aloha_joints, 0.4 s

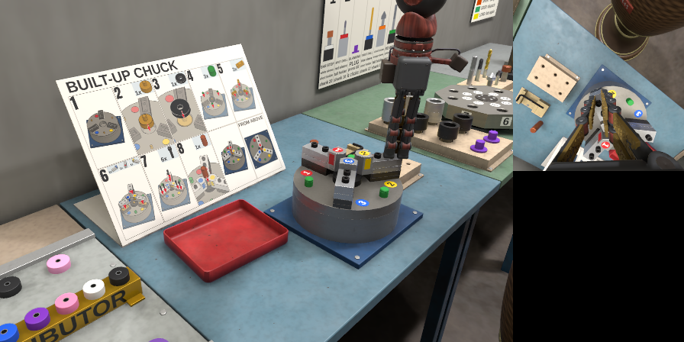R joints -20 -2 38 112 -1 32 -31, 424 141 150, 0 -1 -100, -79 62 -1, 12. Torso joints 205. Camera -93 780 507, 75 -47 -47, -53 -85 1
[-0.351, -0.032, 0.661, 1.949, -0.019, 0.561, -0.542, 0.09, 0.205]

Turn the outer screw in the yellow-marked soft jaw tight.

[-0.342, -0.029, 0.657, 1.942, -0.006, 0.568, -1.015, 0.20, 0.205]
